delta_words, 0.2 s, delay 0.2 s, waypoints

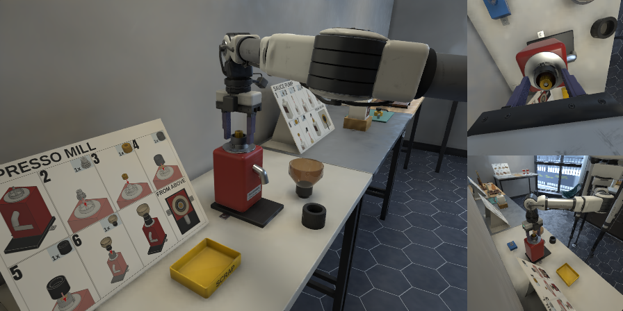R 10 260 765, 0 100 0, 81 0 -59, 63. Camera 471, 0 38 93, 100 1 0

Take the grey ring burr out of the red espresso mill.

R right 0 tipaway 0 close 4
